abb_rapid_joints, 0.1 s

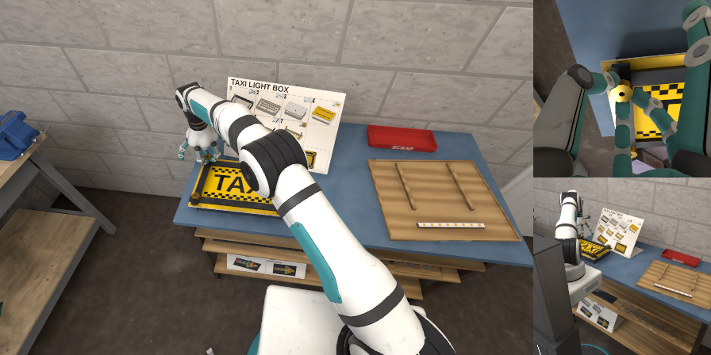R joints -42 64 45 0 70 -169, 600 495 94, 0 0 -100, -86 -51 0, 20, tips 0 -18 146, 89 -29 145, 11 15 146, -10 15 146, -88 -29 145. Torso joints 718. Base. Head 8 53. Camera 16 201 796, 59 8 -80, 14 -99 0
MoveAbsJ [-42.4,63.9,45.4,0.0,70.4,-168.5], vmax, fine, tool0;
g_MoveTo 20.3;
Set_thumb [0.0,-18.0,145.9];
Set_index [89.0,-29.1,145.4];
Set_middle [10.7,14.7,145.5];
Set_ring [-10.3,15.3,145.9];
Set_little [-88.5,-28.7,144.7];
Set_torso [718.2];
Set_base [0.0,0.0,0.0];
Set_head [8.0,53.1];

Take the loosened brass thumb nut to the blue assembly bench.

MoveAbsJ [-42.5,63.6,45.5,0.0,70.7,-168.2], vmax, fine, tool0;
g_MoveTo 5.3;
Set_thumb [0.0,-7.1,140.0];
Set_index [88.6,-29.0,145.5];
Set_middle [5.5,6.8,140.8];
Set_ring [-4.5,7.1,140.9];
Set_little [-88.6,-28.6,144.7];
Set_base [-0.2,0.1,0.0];
Set_head [7.9,53.1];
